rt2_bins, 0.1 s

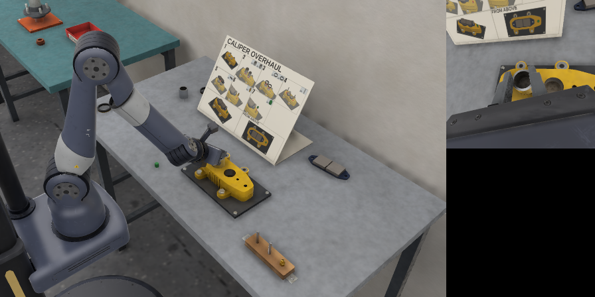R 491 -95 105, 76 25 -60, 31 -95 -1, 29. Base. Camera -194 -954 1043, 49 59 -64, 77 -63 0

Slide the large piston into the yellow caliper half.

0 128 127 125 128 128 128 187 128 128 128
